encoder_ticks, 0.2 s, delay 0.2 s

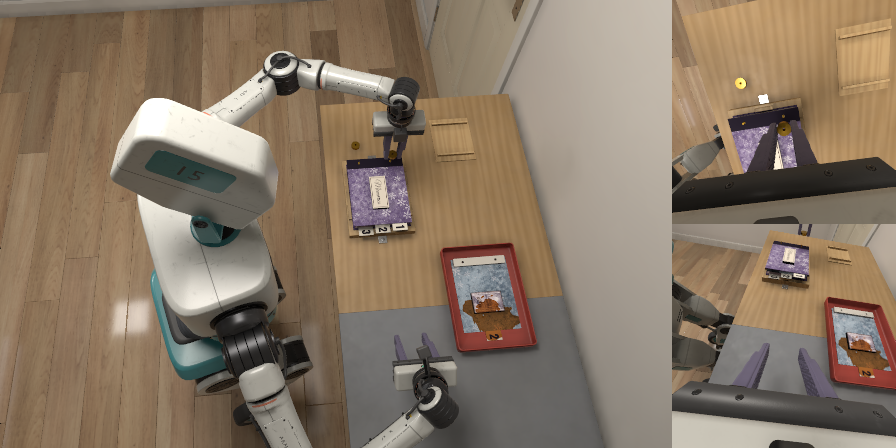R joints 1 62 14 112 -77 88 -52, 397 -301 908, 19 64 -74, 96 -29 0, 54. L joints 91 28 -85 69 -91 95 113, 571 190 906, 0 0 -100, 95 -32 0, 25. Torso joints 310. Base. Camera 108 -504 2193, 17 39 -91, 93 -37 1
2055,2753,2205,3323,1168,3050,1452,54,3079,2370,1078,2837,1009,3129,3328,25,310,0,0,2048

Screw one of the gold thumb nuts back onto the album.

2056,2753,2204,3323,1168,3050,1452,54,3067,2372,1075,2831,1003,3118,3321,0,310,0,0,2048
